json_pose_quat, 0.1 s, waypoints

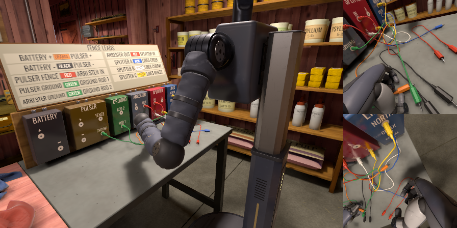R 407 -189 194, -27 83 -48, 29 -41 -87, 16, tips 17 25 106, 17 69 108, 7 43 74, -10 41 66, -22 39 59. L 362 133 -3, -22 -18 -96, -63 78 0, 16, tips 17 -25 107, 17 -68 108, 7 -44 75, -10 -41 66, -21 -39 59. Base. Camera -259 781 471, 61 -72 -31, -77 -64 -2
{"right": {"position": [0.407, -0.189, 0.194], "rotation": [0.506, -0.838, -0.197, 0.042], "gripper": 0.016, "thumb": [0.017, 0.025, 0.106], "index": [0.017, 0.069, 0.108], "middle": [0.007, 0.043, 0.074], "ring": [-0.010, 0.041, 0.066], "little": [-0.022, 0.039, 0.059]}, "left": {"position": [0.362, 0.133, -0.003], "rotation": [0.137, 0.328, -0.933, 0.049], "gripper": 0.016, "thumb": [0.017, -0.025, 0.107], "index": [0.017, -0.068, 0.108], "middle": [0.007, -0.044, 0.075], "ring": [-0.010, -0.041, 0.066], "little": [-0.021, -0.039, 0.059]}, "base": [0.000, 0.000, 0.000]}

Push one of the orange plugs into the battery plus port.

{"right": {"gripper": 0.018, "index": [0.017, 0.070, 0.108], "little": [-0.021, 0.039, 0.059]}, "left": {"gripper": 0.006, "thumb": [0.017, -0.030, 0.107], "index": [0.018, -0.059, 0.108], "little": [-0.021, -0.040, 0.059]}}
